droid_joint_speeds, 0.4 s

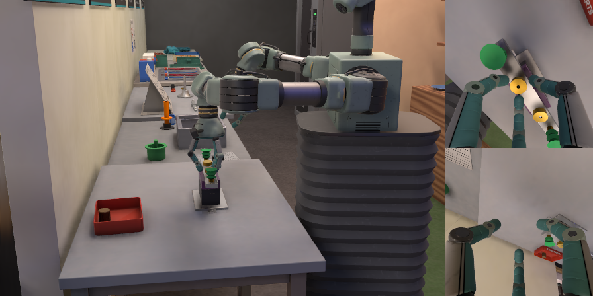R joints 96 43 -83 132 -139 111 132, 458 -154 210, 40 6 -91, -16 99 -1, 70, tips 0 -43 146, 37 21 147, -37 21 147. L joints 95 30 -97 104 -124 111 46, 477 141 123, -2 10 -99, 99 15 0, 40, tips 0 28 147, 24 -14 147, -24 -14 147. Torso joints 386. Base. Camera 311 1575 579, 9 -96 -27, -100 -9 -1

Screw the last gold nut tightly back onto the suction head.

[-0.02, 0.00, -0.01, 0.00, -0.02, -0.01, 0.01, 0.51, 0.000, 0.000, 0.000, 0.000, 0.000, 0.000, 0.000, 0.000, 0.000, -0.28, 0.00, 0.36, -0.01, -0.39, 0.41, 1.80, 0.72, 0.000, 0.000, 0.000, 0.000, 0.000, 0.000, 0.000, 0.000, 0.000, 0.008, 0.000, 0.000, 0.000]
